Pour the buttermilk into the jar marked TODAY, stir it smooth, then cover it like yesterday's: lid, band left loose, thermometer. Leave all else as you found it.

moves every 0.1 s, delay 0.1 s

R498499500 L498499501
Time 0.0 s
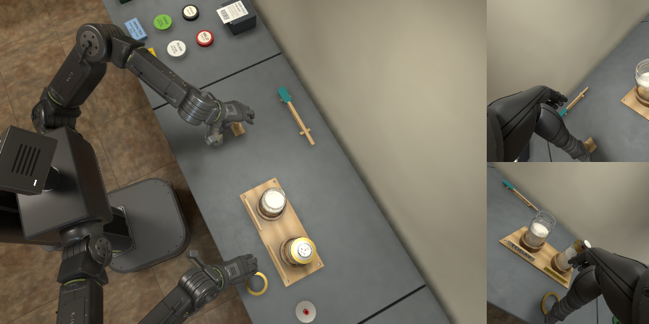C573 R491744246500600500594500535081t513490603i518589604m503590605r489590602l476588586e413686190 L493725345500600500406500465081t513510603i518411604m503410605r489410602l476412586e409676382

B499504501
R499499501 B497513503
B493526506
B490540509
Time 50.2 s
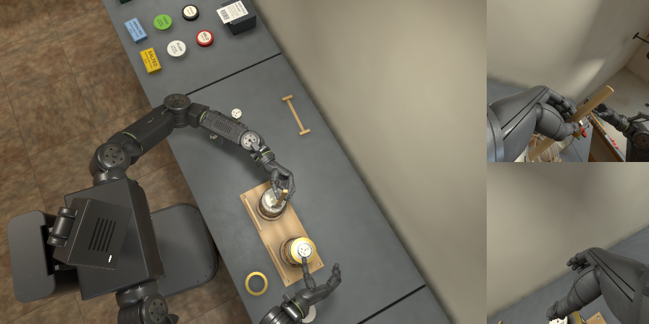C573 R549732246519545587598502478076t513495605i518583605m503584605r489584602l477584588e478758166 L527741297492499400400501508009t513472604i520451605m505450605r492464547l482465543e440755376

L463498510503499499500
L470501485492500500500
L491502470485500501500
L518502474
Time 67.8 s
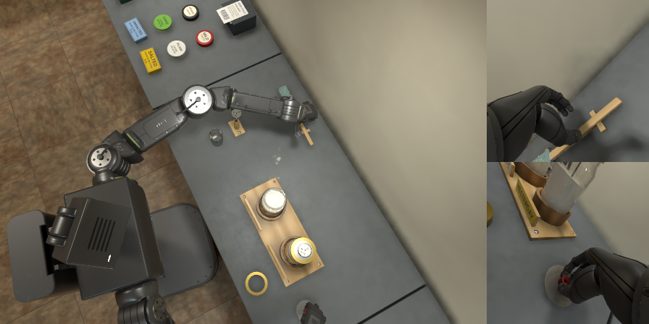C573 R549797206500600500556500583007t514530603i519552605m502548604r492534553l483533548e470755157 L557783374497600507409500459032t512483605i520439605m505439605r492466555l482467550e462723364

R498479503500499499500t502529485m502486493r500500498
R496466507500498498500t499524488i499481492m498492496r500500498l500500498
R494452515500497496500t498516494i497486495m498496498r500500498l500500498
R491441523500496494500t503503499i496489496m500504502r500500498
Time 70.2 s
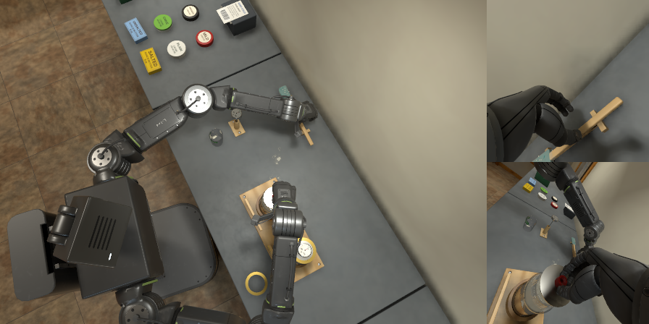C573 R522744296500600499507501600009t513526604i520551606m505545603r492535549l482535544e508721203 L557783375497600507409500459032t512483605i520439605m505439605r492466555l482467550e462723364

Rt502513496i498491497m500498500r500500499
Rl500500499
Rt502511497r500501498
Rt503510497
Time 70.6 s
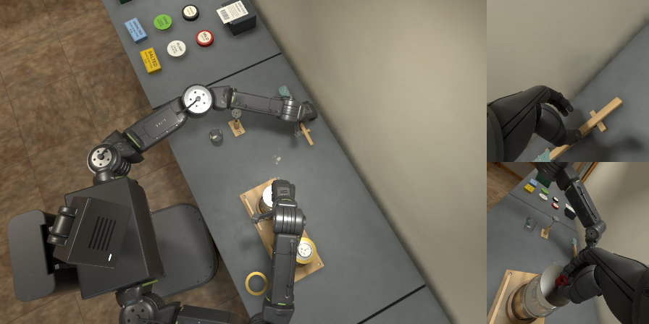C573 R522745296500600500507500600008t512528604i520551606m505544604r492535548l481535544e508721203 L557783374497600507409500459032t512483605i520439605m505439605r492466555l482467550e462723364

Rt503509498i499492497m500499500r500501499l500500499
R499500499t502508498m501500500
Rt502507498m500501500
Rt502506498i498493498l501500500
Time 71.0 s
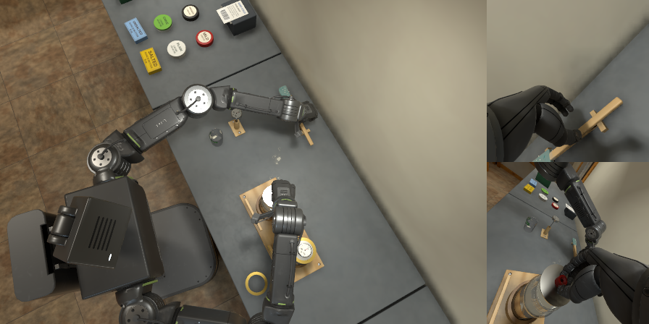C573 R522745296500600500507500600008t513527604i521551606m505545604r492536547l481535543e508721203 L557783374497600507409500459032t512483605i520439605m505439605r492466555l482467550e462723364

Rt502505499r500499501l501500501
R499499499t502507498
Rt502510497i498491497m500498499
Rt502511497r500500499
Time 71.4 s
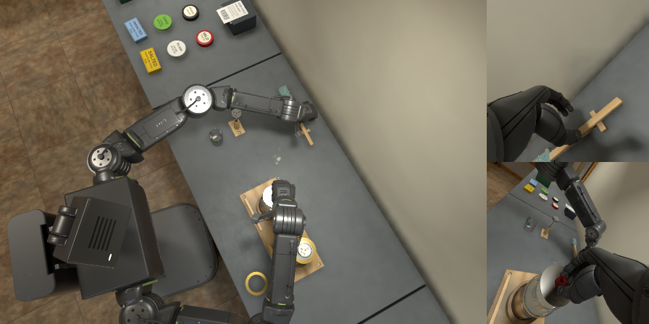C573 R522745296500600500507500600009t513527604i520551606m505545604r492535548l482535544e508722203 L557783374497600507409500459032t512483605i520439605m505439605r492466555l482467550e462723364

R500501499l500500499
R502504499500500501500i499490497
R503509499501500502500m500499500r500501499
R503513499501500502500
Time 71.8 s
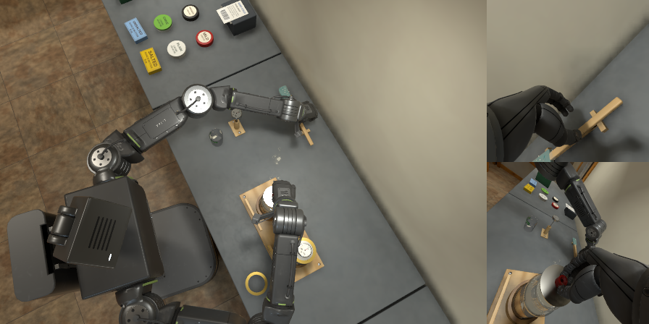C573 R523746296499600500507500600008t513527604i520551606m505544603r492536547l482535543e508722203 L557783374497600507409500459032t512483605i520439605m505439605r492466555l482467550e462723364

R503514499t502509498i498491497
R501512499t502508498i498492497m500501500
R500509499t502506499i498493498r500500501
R499506499t502505499i499494498m500502501r500499501l500500501
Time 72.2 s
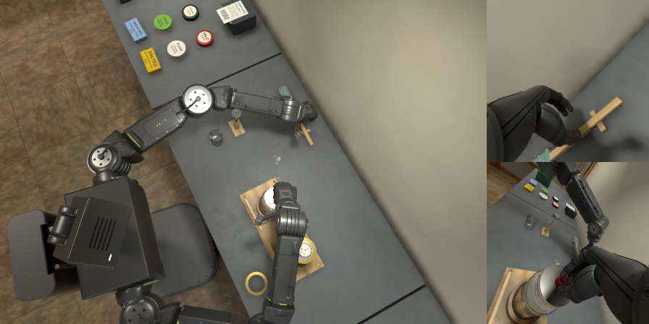C573 R524751296498600501507499600009t512527605i520551606m505545604r492536547l482535543e508725202 L557783374497600507409500459032t512483605i520439605m505439605r492466555l482467550e462723364

R499504499t502504499r500499502l500500502
Ri499495499r500499503l501499503
R499501500t501503499
Ri499496499m500501500r500499503l501499502
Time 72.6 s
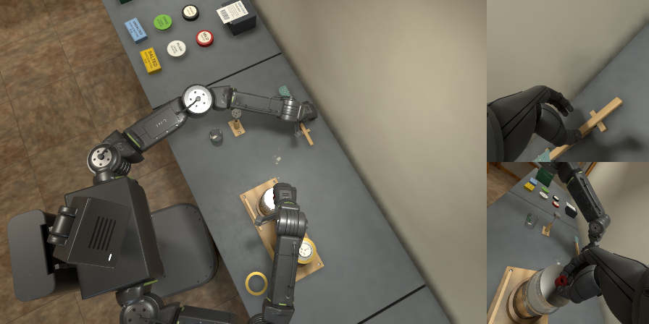C573 R524752296498600501507499600010t513526605i520551606m505546605r492535550l482534546e508726202 L557783374497600507409500459032t512483605i520439605m505439605r492466555l482467550e462723364

Rl500500502
Rr500499502
Rt500502499i500498499r499500500
R499499499t500501500i500500501m500499500r500501499l500500499
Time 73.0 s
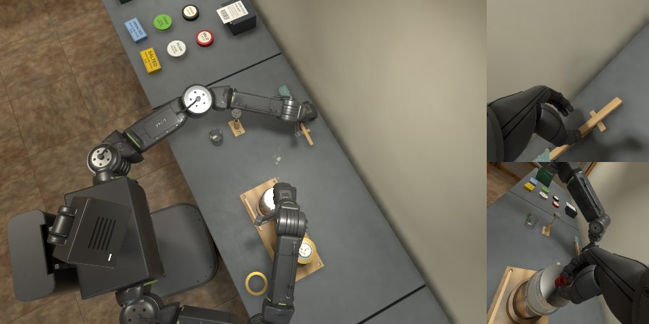C573 R524752296498600501507499600011t512526604i520551606m505547604r492534552l482534547e508726202 L557783374497600507409500459032t512483605i520439605m505439605r492466555l482467550e462723364

Rt500499500i500501500m500501500r500500499
Rt500498500i500502500m500502500r500500499
Rt500497500i500502499m500503500
Rt500497500i500503500m500503500
